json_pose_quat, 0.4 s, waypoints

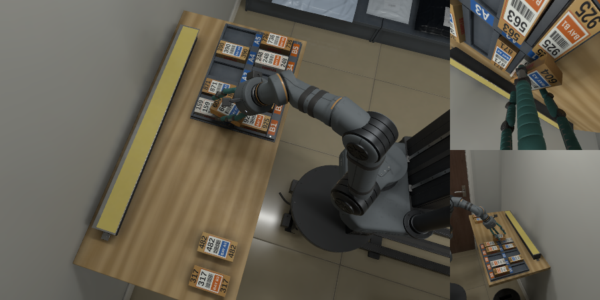R 568 -136 36, 51 -21 -83, -76 33 -56, 67. Camera 516 374 1028, 3 -34 -94, -99 -10 0
{"arm": {"position": [0.568, -0.136, 0.036], "rotation": [0.163, -0.528, 0.798, -0.241], "gripper": 0.067}}

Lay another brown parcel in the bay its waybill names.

{"arm": {"position": [0.594, -0.297, 0.047], "rotation": [0.183, -0.596, 0.747, -0.231], "gripper": 0.065}}
